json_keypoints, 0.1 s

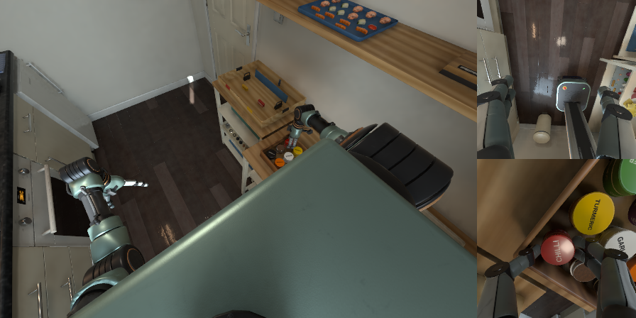R 368 -598 908, 0 0 -100, -68 73 0, 47, tips 0 -32 145, 12 32 146, -12 34 146. L 544 237 1006, 0 0 -100, 0 -100 0, 126, tips 0 75 145, 12 -74 147, -12 -74 147. Base. Camera 106 -38 1684, 39 -28 -88, -58 -82 0
{"right": {"points": [368.8, -597.8, 1028.1, 391.3, -622.4, 908.0, 345.3, -573.1, 908.2], "thumb": [0.0, -31.9, 144.8], "index": [11.5, 31.8, 146.4], "middle": [-11.5, 33.5, 146.3]}, "left": {"points": [544.0, 237.3, 1126.5, 543.8, 164.4, 1006.4, 543.8, 310.5, 1006.6], "thumb": [0.0, 75.1, 145.4], "index": [11.5, -74.1, 146.5], "middle": [-11.5, -74.1, 146.5]}, "base": [0.0, 0.0, 0.000]}

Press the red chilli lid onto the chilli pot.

{"right": {"points": [368.7, -599.0, 1029.7, 393.0, -625.6, 909.6, 343.0, -571.8, 909.9], "thumb": [0.0, -35.6, 145.0], "index": [11.5, 34.1, 146.4], "middle": [-11.5, 35.8, 146.3]}, "left": {"points": [544.1, 237.0, 1126.7, 543.8, 164.0, 1006.6, 543.8, 310.1, 1006.7]}, "base": [0.1, 0.0, 0.001]}
